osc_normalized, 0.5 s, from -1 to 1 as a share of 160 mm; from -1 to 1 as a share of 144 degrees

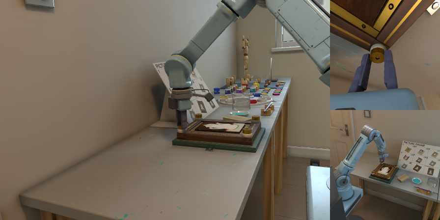R 547 -119 68, 1 1 -100, -73 68 0, 25. Base. Camera 203 691 304, 44 -87 -20, -90 -43 -7

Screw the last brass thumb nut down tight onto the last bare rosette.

[0.072, 0.018, -0.001, 0.001, 0.000, -0.423, 1.00, 0.000, 0.000, 0.000]
